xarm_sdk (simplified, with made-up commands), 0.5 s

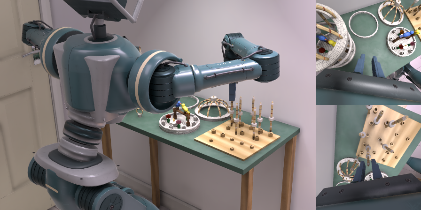R 491 -167 132, 0 0 -100, -86 -50 0, 19. L 384 210 110, 43 -34 -84, -62 -79 0, 21. Base. Camera -906 -1119 864, 66 63 -41, 68 -73 -4
right.set_servo_cartesian([490.7, -167.4, 131.8, 179.8, 0.0, -59.9])
right.set_gripper_position(149)
left.set_servo_cartesian([384.0, 210.0, 109.5, -179.9, -33.1, -38.3])
left.set_gripper_position(165)
base.move(0.0, 0.0, 0.0)

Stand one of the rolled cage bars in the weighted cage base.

right.set_servo_cartesian([490.8, -167.5, 108.4, 180.0, -0.1, -60.0])
left.set_servo_cartesian([384.0, 210.1, 109.5, -179.9, -33.1, -38.3])
base.move(0.1, 0.0, 0.0)
